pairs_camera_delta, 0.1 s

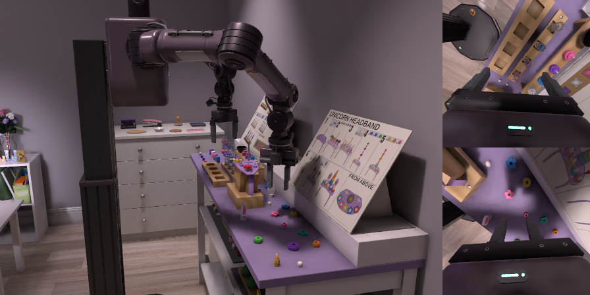R 180 118 1197, 0 97 23, 91 9 -40, 40. L 14 -41 1623, 0 97 23, 74 -15 65, 110. Base. Camera 514, -1 -97 -23

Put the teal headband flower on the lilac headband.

R: position x=+26 y=+31 z=-32 rotation rx=-0.3 ry=+4.9 rz=+0.8 | L: position x=+0 y=+0 z=+0 | base forward=+0 left=+0 turn_left=+0.0
